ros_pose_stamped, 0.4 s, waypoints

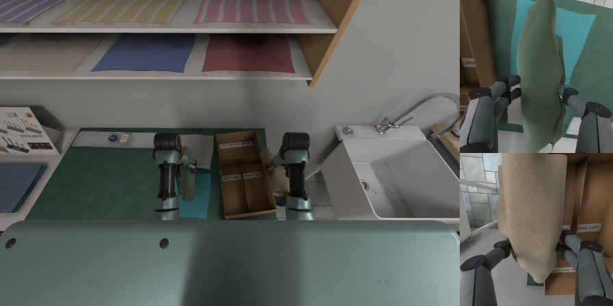R 408 -220 192, 0 1 -100, -12 99 1, 56, tips 0 -42 145, 12 30 147, -12 31 147. L 407 209 193, 0 0 -100, -12 99 0, 56, tips 0 41 145, 12 -32 147, -12 -31 147. Base. Head 0 60. Camera 121 0 860, 49 0 -87, 0 -100 0
right_pose: {position: {x: 0.4083, y: -0.2204, z: 0.1925}, orientation: {x: 0.059, y: -0.998, z: -0.003, w: 0.001}}
right_gripper: {position: 0.0555}
right_thumb: {thumb_x: 0.0000, thumb_y: -0.0423, thumb_z: 0.1453}
right_index: {index_x: 0.0115, index_y: 0.0298, index_z: 0.1467}
right_middle: {middle_x: -0.0115, middle_y: 0.0308, middle_z: 0.1469}
left_pose: {position: {x: 0.4066, y: 0.2095, z: 0.1927}, orientation: {x: 0.059, y: -0.998, z: -0.001, w: 0.002}}
left_gripper: {position: 0.0558}
left_thumb: {thumb_x: 0.0000, thumb_y: 0.0414, thumb_z: 0.1453}
left_index: {index_x: 0.0115, index_y: -0.0325, index_z: 0.1471}
left_middle: {middle_x: -0.0115, middle_y: -0.0306, middle_z: 0.1468}
base: {forward: 0.0000, left: 0.0000, turn_left: 0.000}
head: {pan: 0.000, tilt: 1.052}

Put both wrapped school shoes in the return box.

right_pose: {position: {x: 0.4075, y: -0.2199, z: 0.1936}, orientation: {x: 0.060, y: -0.998, z: -0.004, w: 0.002}}
right_gripper: {position: 0.0407}
right_thumb: {thumb_x: 0.0000, thumb_y: -0.0211, thumb_z: 0.1415}
right_index: {index_x: 0.0115, index_y: 0.0123, index_z: 0.1422}
right_middle: {middle_x: -0.0115, middle_y: 0.0144, middle_z: 0.1429}
left_pose: {position: {x: 0.4056, y: 0.2101, z: 0.1936}, orientation: {x: 0.063, y: -0.998, z: -0.001, w: 0.003}}
left_gripper: {position: 0.0411}
left_thumb: {thumb_x: 0.0000, thumb_y: 0.0198, thumb_z: 0.1414}
left_index: {index_x: 0.0115, index_y: -0.0141, index_z: 0.1422}
left_middle: {middle_x: -0.0115, middle_y: -0.0146, middle_z: 0.1428}
base: {forward: 0.0009, left: -0.0152, turn_left: 0.000}
head: {pan: -0.002, tilt: 1.052}
